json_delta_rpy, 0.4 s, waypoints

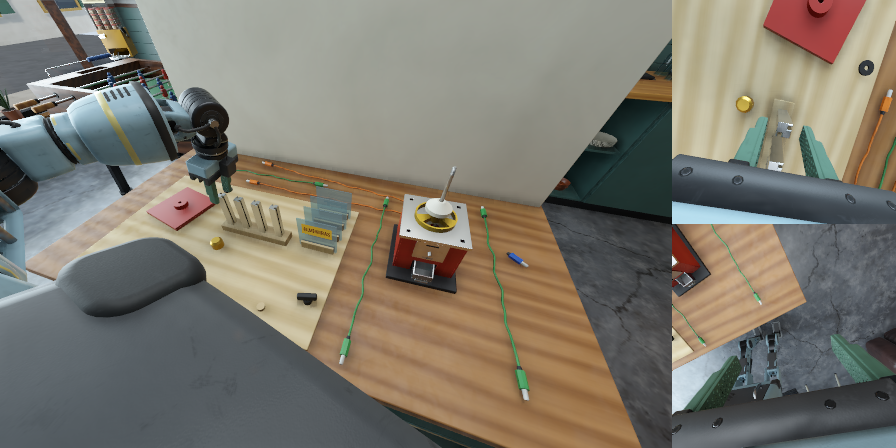R 378 -281 405, -1 1 -100, 0 -100 -1, 110. L 418 555 135, -5 20 -98, 97 25 0, 40. Base. Head 32 45. Camera 154 43 521, 60 37 -71, 53 -85 0

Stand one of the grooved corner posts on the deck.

{"right": {"position": {"x": 0.5, "y": 0.5, "z": 0.0}, "rotation": {"roll": -0.3, "pitch": -0.6, "yaw": -0.3}}, "left": {"position": {"x": 0.1, "y": 0.0, "z": -24.5}, "rotation": {"roll": 0.0, "pitch": -0.1, "yaw": 0.0}}, "base": {"forward": 0.1, "left": 0.0, "turn_left": 0.0}}
